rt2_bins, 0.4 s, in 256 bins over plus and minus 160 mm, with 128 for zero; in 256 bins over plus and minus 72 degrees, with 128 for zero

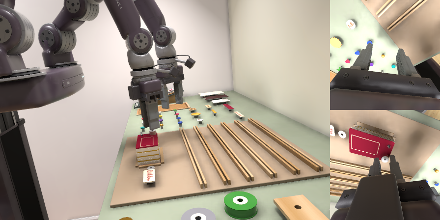R 364 -145 92, 1 0 -100, -43 90 -1, 24. L 446 30 104, 0 0 -100, -78 -62 0, 57. Base. Camera 369 -836 292, 5 97 -23, 99 -9 -12

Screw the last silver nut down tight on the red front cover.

0 128 128 130 128 128 187 175 128 128 128 128 128 128 100 128 128 128
